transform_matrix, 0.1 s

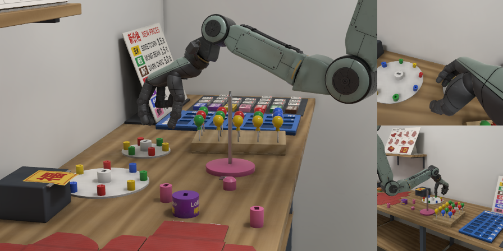R 642 -84 970, 8 25 -97, 97 -25 2, 51, tips 20 20 149, 31 90 150, 8 91 150, -13 49 80. Base. Camera 135 1330 1324, 28 -93 -24, -96 -29 -2
matrix: 0.237 0.968 0.080 0.642 0.936 -0.250 0.249 -0.084 0.261 0.015 -0.965 0.970; gripper: 0.051; thumb: 0.020 0.020 0.149; index: 0.031 0.090 0.150; middle: 0.008 0.091 0.150; ring: -0.013 0.049 0.080
base: 0.000 0.000 0.000

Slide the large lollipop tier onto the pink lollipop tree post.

matrix: 0.281 0.954 0.108 0.669 0.905 -0.300 0.300 -0.040 0.318 0.014 -0.948 0.964; gripper: 0.049; thumb: 0.020 0.021 0.149; index: 0.031 0.091 0.150; ring: -0.013 0.048 0.080
